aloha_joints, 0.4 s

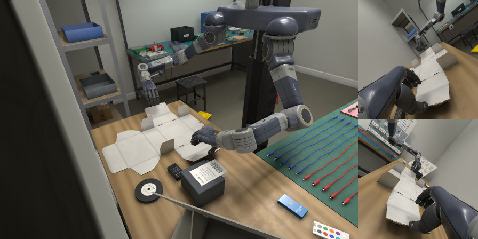R joints 66 58 -81 69 120 -77 -88, 485 -234 72, 8 42 -90, 16 89 43, 46, tips 14 12 125, 21 73 125, 4 73 125, -12 73 122, -28 75 109. L joints 61 47 -60 69 101 -90 -83, 485 236 72, 7 -41 -91, -16 89 -42, 47, tips 14 -11 125, 21 -72 126, 4 -73 125, -12 -73 122, -27 -75 109. Torso joints 541. Base. Camera 879 787 637, -39 -75 -54, -86 51 -7
[1.063, 0.816, -1.045, 1.206, 1.761, -1.563, -1.457, 0.48, 0.014, -0.011, 0.125, 0.021, -0.072, 0.126, 0.004, -0.073, 0.125, -0.012, -0.073, 0.122, -0.027, -0.075, 0.109, 1.157, 1.017, -1.420, 1.212, 2.090, -1.351, -1.530, 0.48, 0.014, 0.012, 0.125, 0.021, 0.073, 0.125, 0.004, 0.073, 0.125, -0.012, 0.073, 0.122, -0.028, 0.075, 0.109, 0.541, 0.000, 0.000, 0.000]

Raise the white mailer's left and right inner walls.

[1.026, 0.774, -1.036, 1.296, 1.808, -1.503, -1.380, 0.29, 0.017, -0.031, 0.123, 0.021, -0.073, 0.125, 0.004, -0.073, 0.125, -0.012, -0.073, 0.122, -0.027, -0.075, 0.109, 1.129, 0.977, -1.396, 1.300, 2.118, -1.293, -1.460, 0.29, 0.017, 0.030, 0.123, 0.021, 0.073, 0.125, 0.004, 0.073, 0.125, -0.012, 0.073, 0.122, -0.028, 0.075, 0.109, 0.540, 0.000, 0.000, 0.000]
